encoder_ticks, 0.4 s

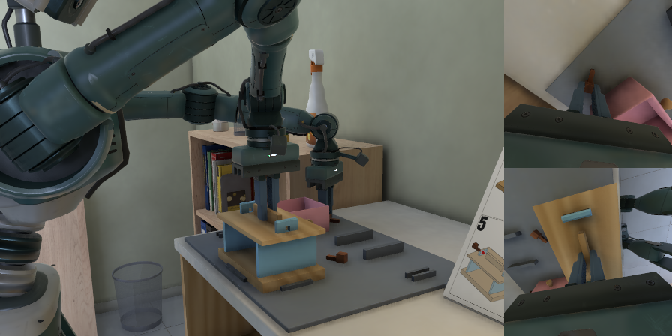R joints 123 19 -124 110 -65 61 156, 395 -59 111, 0 1 -100, -99 -14 0, 9. L joints 89 16 -105 47 -80 78 -18, 616 159 25, 0 -1 -100, -75 -66 1, 15. Torso joints 428. Base. Camera 122 -857 347, 29 94 -18, 95 -30 -4
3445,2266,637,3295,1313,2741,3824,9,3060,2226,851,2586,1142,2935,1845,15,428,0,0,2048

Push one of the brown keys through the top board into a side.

3444,2268,636,3296,1313,2740,3823,0,3088,2235,859,2603,1148,2962,1852,0,428,0,0,2048
